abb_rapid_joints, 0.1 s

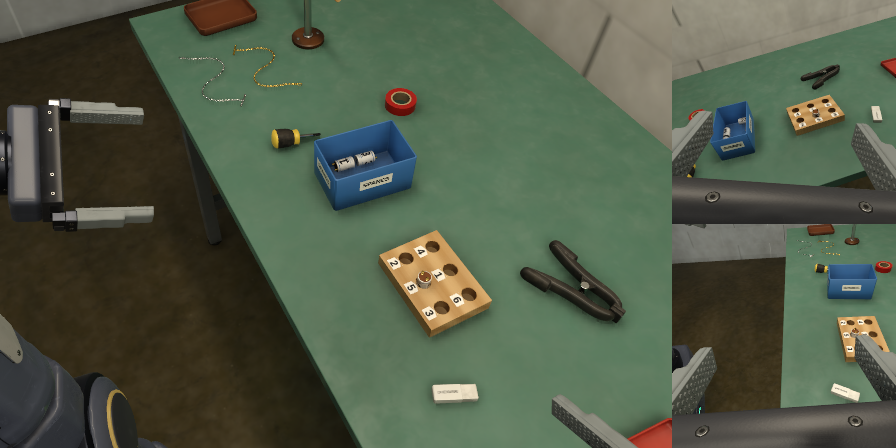R joints -19 5 -17 119 56 64 65, 363 -38 328, 6 92 -39, 100 -6 1, 110. L joints 70 -16 -20 124 61 91 33, 244 409 332, 91 -29 -28, -37 -89 -27, 110. Torso joints 523. Camera 152 -77 813, 37 49 -79, 82 -57 3
T_ROB_R: MoveAbsJ [-19.4,4.8,-17.1,118.5,55.9,63.9,65.5], vmax, fine, tool0;
T_ROB_R: g_MoveTo 110.0;
T_ROB_L: MoveAbsJ [69.9,-16.4,-20.3,123.8,61.2,90.8,32.9], vmax, fine, tool0;
T_ROB_L: g_MoveTo 110.0;
Set_torso [522.5];

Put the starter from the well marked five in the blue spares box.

T_ROB_R: MoveAbsJ [-19.4,4.9,-17.2,118.6,55.9,63.9,65.4], vmax, fine, tool0;
T_ROB_L: MoveAbsJ [69.9,-16.4,-20.3,123.8,61.1,90.8,32.9], vmax, fine, tool0;
T_ROB_L: g_MoveTo 107.0;
